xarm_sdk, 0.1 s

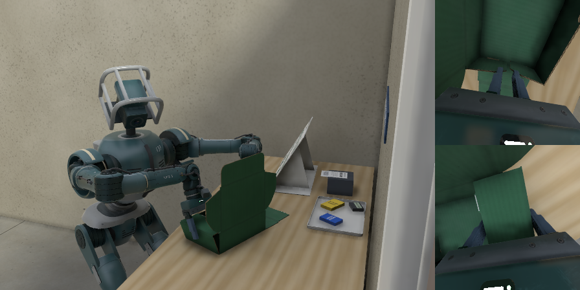R 447 -7 55, 39 -1 -92, -1 -100 0, 84. L 446 222 78, 2 -1 -100, -100 0 -2, 21. Base. Camera 1428 -951 768, -67 69 -28, 72 70 -1
right.set_servo_cartesian([447.5, -7.4, 55.0, 179.8, -22.9, -0.4])
right.set_gripper_position(653)
left.set_servo_cartesian([446.2, 222.1, 78.1, -179.1, -0.5, -89.9])
left.set_gripper_position(164)
base.move(0.0, 0.0, 0.0)

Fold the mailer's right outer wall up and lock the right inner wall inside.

right.set_servo_cartesian([449.3, -13.0, 41.3, 180.2, -30.5, -0.6])
right.set_gripper_position(629)
left.set_servo_cartesian([447.6, 223.9, 64.5, -179.7, -0.1, -89.8])
left.set_gripper_position(183)
base.move(-0.1, 0.0, 0.0)
